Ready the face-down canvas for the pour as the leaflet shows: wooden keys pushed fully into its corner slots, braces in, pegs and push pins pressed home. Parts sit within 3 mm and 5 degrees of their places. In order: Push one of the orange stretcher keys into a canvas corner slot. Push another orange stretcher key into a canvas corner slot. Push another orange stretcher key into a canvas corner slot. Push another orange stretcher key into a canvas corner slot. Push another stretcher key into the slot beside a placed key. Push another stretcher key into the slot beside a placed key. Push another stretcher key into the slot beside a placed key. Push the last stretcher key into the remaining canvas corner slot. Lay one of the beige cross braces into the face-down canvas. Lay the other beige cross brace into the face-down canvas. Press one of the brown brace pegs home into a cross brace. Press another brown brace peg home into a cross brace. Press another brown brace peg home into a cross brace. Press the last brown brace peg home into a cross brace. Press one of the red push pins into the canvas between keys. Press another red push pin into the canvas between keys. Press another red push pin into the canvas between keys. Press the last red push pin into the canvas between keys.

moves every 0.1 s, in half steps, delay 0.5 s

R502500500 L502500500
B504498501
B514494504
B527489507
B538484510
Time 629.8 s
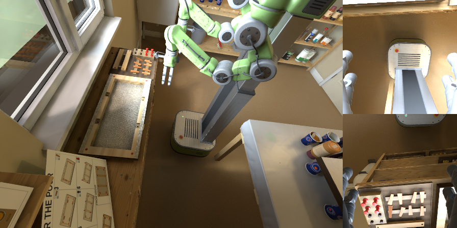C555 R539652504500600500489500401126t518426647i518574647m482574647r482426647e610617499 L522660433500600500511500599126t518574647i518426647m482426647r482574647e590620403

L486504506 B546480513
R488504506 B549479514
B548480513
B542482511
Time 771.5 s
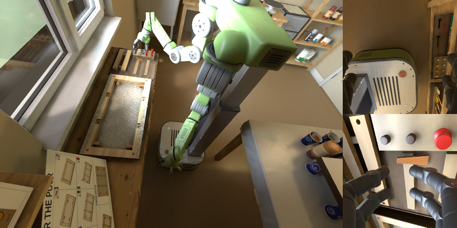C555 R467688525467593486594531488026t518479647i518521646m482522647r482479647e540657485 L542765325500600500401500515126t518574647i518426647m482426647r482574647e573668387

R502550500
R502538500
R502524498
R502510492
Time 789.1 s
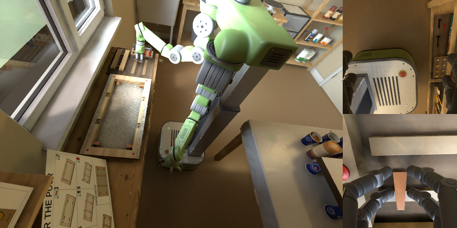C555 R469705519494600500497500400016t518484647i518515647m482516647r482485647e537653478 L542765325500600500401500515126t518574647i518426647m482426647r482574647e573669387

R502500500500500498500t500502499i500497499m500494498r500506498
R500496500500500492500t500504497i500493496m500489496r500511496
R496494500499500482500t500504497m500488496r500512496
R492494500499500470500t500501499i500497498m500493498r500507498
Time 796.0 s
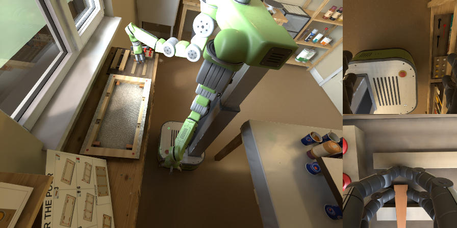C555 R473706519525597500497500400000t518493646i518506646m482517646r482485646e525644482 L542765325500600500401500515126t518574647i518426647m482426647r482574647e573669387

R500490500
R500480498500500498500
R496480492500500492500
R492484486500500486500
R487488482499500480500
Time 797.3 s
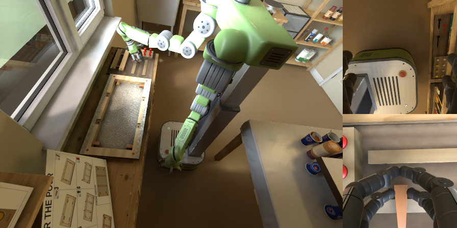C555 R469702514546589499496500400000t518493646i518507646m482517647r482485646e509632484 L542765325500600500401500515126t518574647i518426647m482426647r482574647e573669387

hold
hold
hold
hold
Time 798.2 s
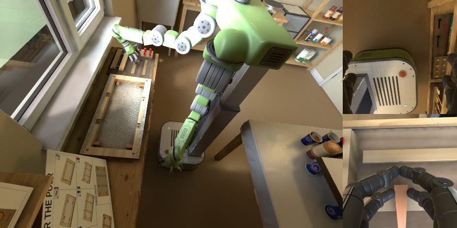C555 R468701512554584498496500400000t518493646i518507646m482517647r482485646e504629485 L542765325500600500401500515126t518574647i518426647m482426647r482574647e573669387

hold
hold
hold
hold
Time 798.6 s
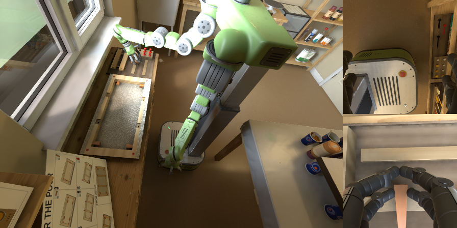C555 R468703511549587498496500400000t518493646i518507646m482517647r482485646e507633484 L542765325500600500401500515126t518574647i518426647m482426647r482574647e573669387

Rt500499500i500500499m500496499r500503499
Rt500493501i500507501m500500499r500499500
Rt500487501i500513501m500503500r500495500
Rt500487500i500514501m500504500r500494500
Rt500492500r500495500
hold
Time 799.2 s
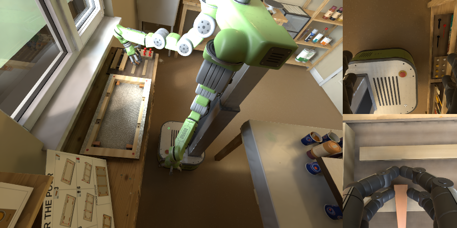C555 R468704512548587498496500400000t518493646i518507646m482518647r482485646e508633484 L542765325500600500401500515126t518574647i518426647m482426647r482574647e573669387

hold
hold
hold
R504486498500500504500
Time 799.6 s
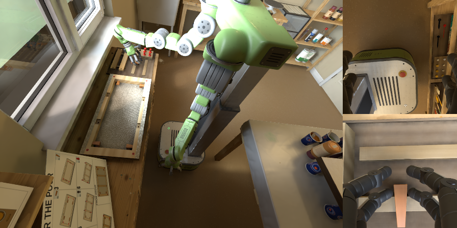C555 R468704512548587498496500400025t518479646i518520647m482521647r482479646e508633484 L542765325500600500401500515126t518574647i518426647m482426647r482574647e573669387

R506474498500500510500
R510474500501500522500
R516478500501500532500
R518482497501500538500
R516486498501500536500
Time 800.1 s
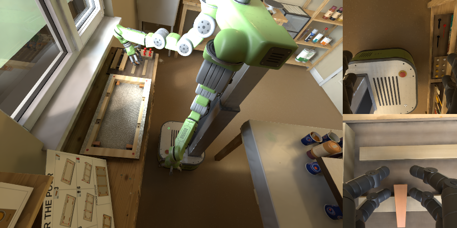C555 R468703511547588498496500400027t518479647i518522647m482522647r482478646e509633484 L542765325500600500401500515126t518574647i518426647m482426647r482574647e573669387

R512492498501502526500
R506496500500502514500
hold
hold
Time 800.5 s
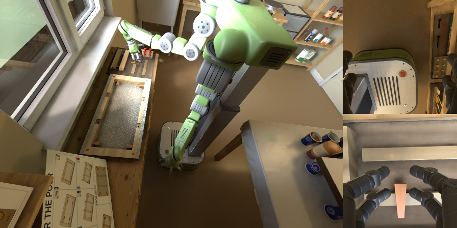C555 R470698511523597499496500400027t518479647i518522647m482522647r482478646e523639480 L542765325500600500401500515126t518574647i518426647m482426647r482574647e573669387

hold
hold
R502504498
R502512498
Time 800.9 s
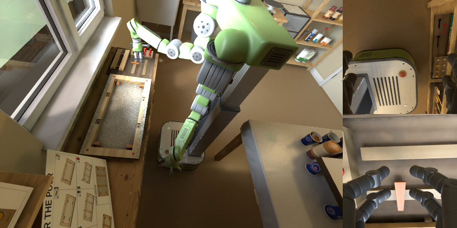C555 R471697511514599499496500400027t518479647i518522647m482522647r482478646e531644478 L542765325500600500401500515126t518574647i518426647m482426647r482574647e573669387

R502528498
R502538500
R502532500
R502518498
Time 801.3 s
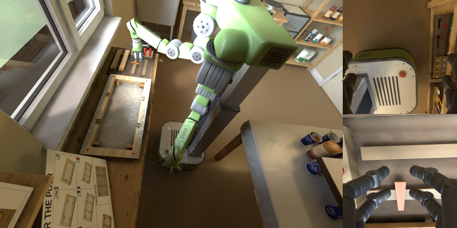C555 R471698511514599499495500400027t518479647i518522647m482522647r482478646e531644478 L542765325500600500401500515126t518574647i518426647m482426647r482574647e573669387

R502506498
hold
hold
Rt500505500i500495500m500495500r500505500
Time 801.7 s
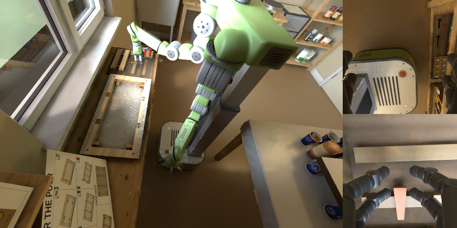C555 R471705511514599499495500400027t518479647i518522647m482522647r482478646e531647478 L542765325500600500401500515126t518574647i518426647m482426647r482574647e573669387

hold
Rt500505500i500495500m500495500
Rt500505500i500495500m500495500r500505500
Rt500505500i500495500m500499500r500501500
Rt500505500i500495500r500500499
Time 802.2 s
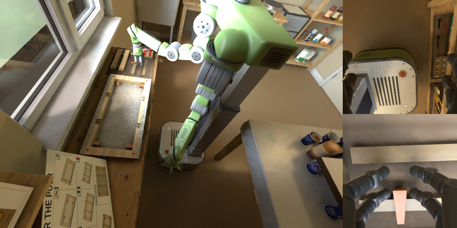C555 R471705511514599499496500400025t518480647i518521647m482521647r482479646e531648477 L542765325500600500401500515126t518574647i518426647m482426647r482574647e573669387

Rt500505500i500495500m500500499r500500499
Rt500505500i500495500
Rt500505500i500495500r500499500
Rt500505500i500495500
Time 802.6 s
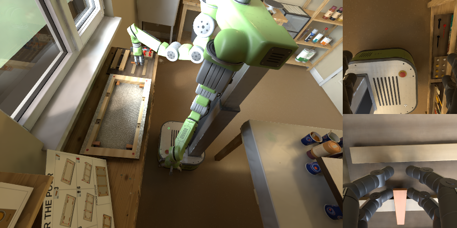C555 R471705511514599499496500400010t518488647i518514647m482517647r482482647e531648477 L542765325500600500401500515126t518574647i518426647m482426647r482574647e573669387

Rt500501500i500498499m500499500r500501500
Rt500504498i500493497m500492498r500508498
Rt500504498i500492497r500509498
Ri500494498m500494499r500506499
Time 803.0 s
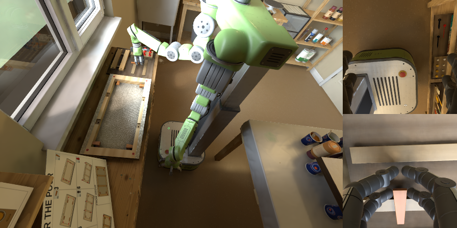C555 R471705511514599499496500400000t518494647i518508647m482518646r482481646e531648477 L542765325500600500401500515126t518574647i518426647m482426647r482574647e573669387

Rt500503499i500495498
hold
hold
hold
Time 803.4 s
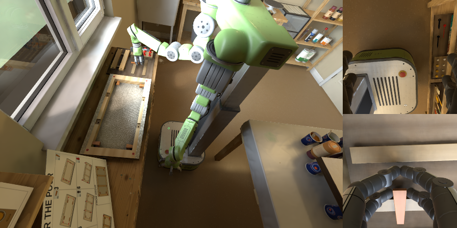C555 R471705511514599499496500400000t518495646i518507646m482516646r482483646e531648477 L542765325500600500401500515126t518574647i518426647m482426647r482574647e573669387

R500480490t500503498i500496498
R495462476500502500500
R488448448500506500500
R482444421500510500500
R477458405500512498500t500502499
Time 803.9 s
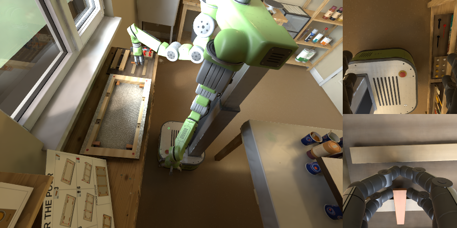C555 R471705511514599499496500400000t518494647i518507647m482516647r482483647e531648477 L542765325500600500401500515126t518574647i518426647m482426647r482574647e573669387

R475476399498512498500
R473490397498512498500e487488470
R473494399498512500500e487484470 Le498496498
R475498399498512500500e485492470
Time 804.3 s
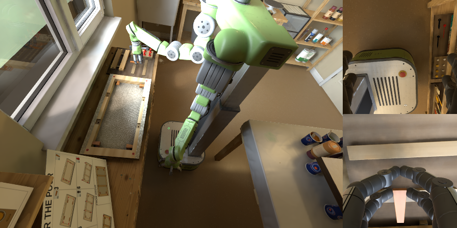C555 R469697503514599499493500400000t518494646i518507646m482516647r482483647e531644474 L542765325500600500401500515126t518574647i518426647m482426647r482574647e573669387

R475502399498512500500e481502471
R475506399498512500500
R475514401500512500500
R477530409500512500500
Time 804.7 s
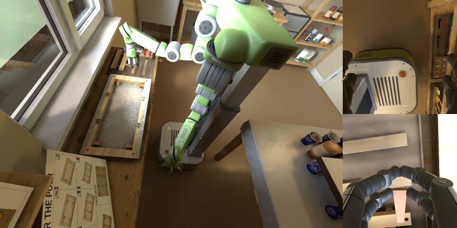C555 R463692481515599498484500401000t518494646i518507646m482516647r482483647e528641467 L542765325500600500401500515126t518574647i518426647m482426647r482574647e573668387

R482542425498510502500
R489542454
R495534480498502502500
R500520494
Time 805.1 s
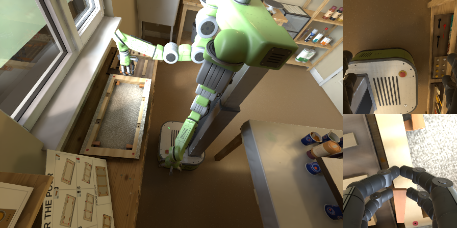C555 R456694456515599497473501404000t518494646i518507646m482516647r482483647e523643460 L542765325500600500401500515126t518574647i518426647m482426647r482574647e573669387

hold
hold
hold
hold
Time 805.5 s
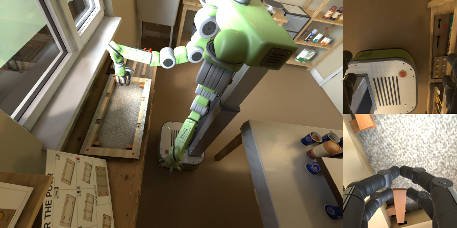C555 R453703444515599496469501405000t518494646i518507646m482516647r482483647e520648456 L542765325500600500401500515126t518574647i518426647m482426647r482574647e573669387

hold
R502500502i500497498
hold
hold
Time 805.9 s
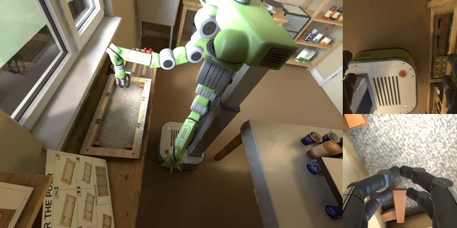C555 R453704444515599495469500405000t518494646i518507646m482516647r482483647e520648456 L542765325500600500401500515126t518574647i518426647m482426647r482574647e573669387

R500498502
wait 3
R496500502502502506500
R490500502502502510500
R490500502
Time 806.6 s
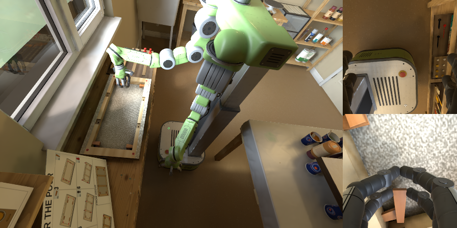C555 R453704445515599495469500405000t518494646i518507646m482516647r482483647e520648456 L542765325500600500401500515126t518574647i518426647m482426647r482574647e573669387

R490498504i500496499
R490498504500500502500
R492500504
hold
R500498500
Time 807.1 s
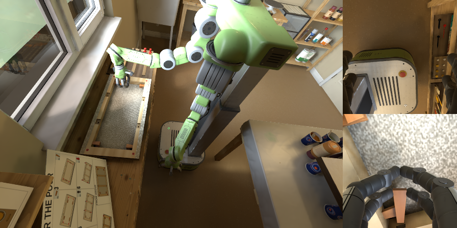C555 R451704445511599496468500405000t518494646i518507646m482516647r482483647e521649456 L542765325500600500401500515126t518574647i518426647m482426647r482574647e573669387

hold
R500498500
hold
hold
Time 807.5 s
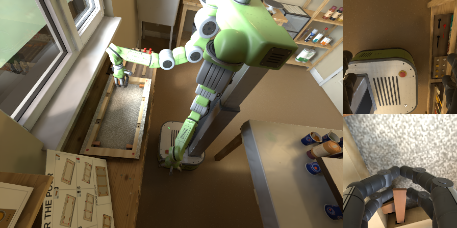C555 R449704446510599496468500405000t518494646i518507646m482516647r482483647e519649456 L542765325500600500401500515126t518574647i518426647m482426647r482574647e573669387

R494500502
R488498504
R492498502
Rm500495498
Rt500498499i500501499m500497498r500503498
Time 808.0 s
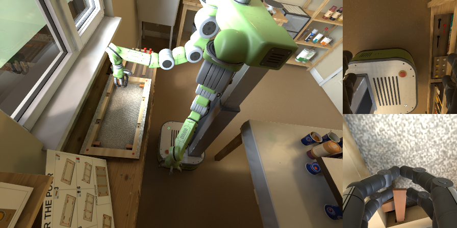C555 R449704446510599496468500405000t518494646i518507646m482516647r482483647e519649456 L542765325500600500401500515126t518574647i518426647m482426647r482574647e573669387

R500498500t500490500i500509500m500501499r500500499
Rt500486501i500514501m500504500r500497500
Rt500488501m500504500
hold
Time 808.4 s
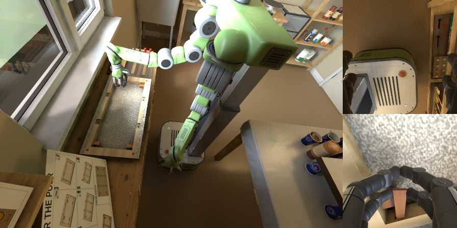C555 R447704446510599496468500405000t518494646i518507646m482516647r482483647e517648456 L542765325500600500401500515126t518574647i518426647m482426647r482574647e573669387

Ri500503500
Rt500501500i500501500
R504498500t500501500
R516498496
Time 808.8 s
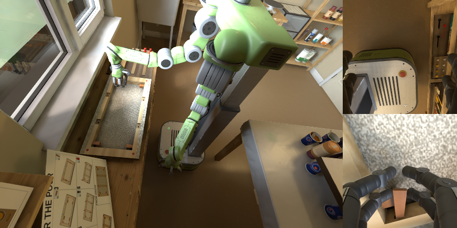C555 R447704446510599496468500405021t518481647i518518647m482519646r482481646e517648456 L542765325500600500401500515126t518574647i518426647m482426647r482574647e573669387

R526498491
R524500483
R513502476
R503504474
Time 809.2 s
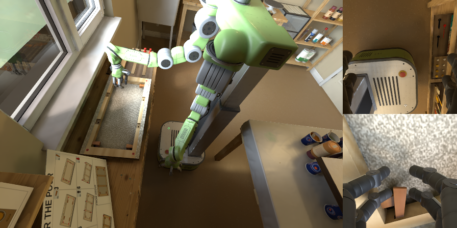C555 R447704446510599496468500405025t518480647i518521647m482521646r482480647e517648456 L542765325500600500401500515126t518574647i518426647m482426647r482574647e573669387

R495506478
R490502490
R488496504500500500500
R490494512
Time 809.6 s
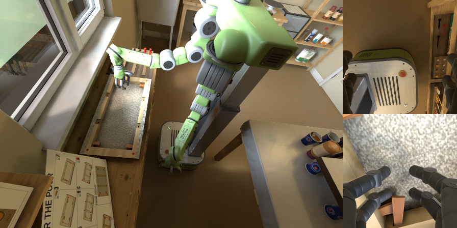C555 R451704443509599496468499405025t518480647i518521647m482521646r482480647e521650455 L542765325500600500401500515126t518574647i518426647m482426647r482574647e573669387

R494496514
R496496514
R494496514
R490496512
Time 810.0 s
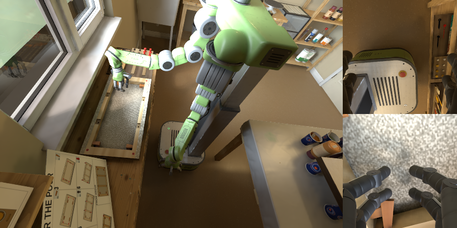C555 R449705440510599497468500405025t518480647i518521647m482521646r482480647e519649454 L542765325500600500401500515126t518574647i518426647m482426647r482574647e573669387

R490496508
R492496506
R494498504
hold
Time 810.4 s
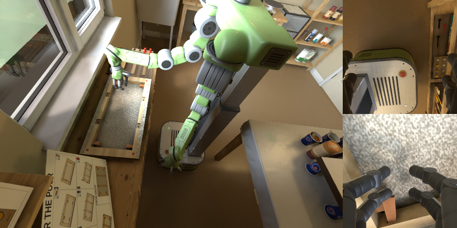C555 R447704444510599496468500405025t518480647i518521647m482521646r482480647e517648455 L542765325500600500401500515126t518574647i518426647m482426647r482574647e573669387

R500498502
hold
hold
R504482500
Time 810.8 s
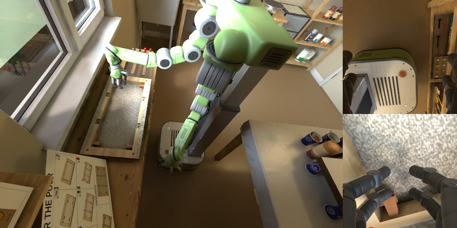C555 R445704445510599496468500405025t518480647i518521647m482521646r482479647e515647455 L542765325500600500401500515126t518574647i518426647m482426647r482574647e573669387

R506464502500502500500t500497500i500502500m500502500r500498500
R505454518500510500500t500491500i500508500m500508500r500492500
R501458540500520502500
R496474568502534502500m500506500
R495492590502546502500
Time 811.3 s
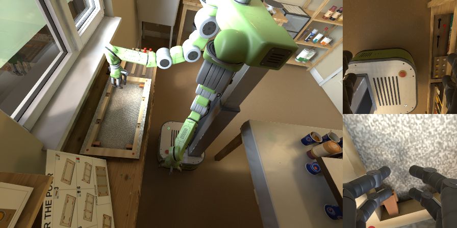C555 R445703445510599497468500405025t518480647i518521647m482521646r482479647e515647455 L542765325500600500401500515126t518574647i518426647m482426647r482574647e573669387

R493500598502550502500e497502540
R493500600502552502500e497498538
R491498600504552504500
R493498598504550504500
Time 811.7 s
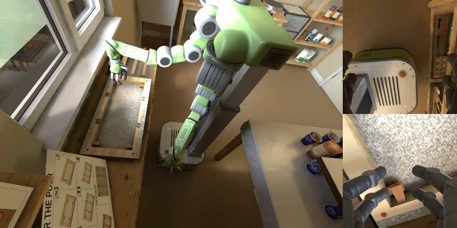C555 R445695451508600496457499409040t518472647i518527647m482527646r482473647e516645459 L542765325500600500401500515126t518574647i518426647m482426647r482574647e573669387

R493500600506550502500
R491500600506552502500
R491498598506552502500
R493498596504550502500
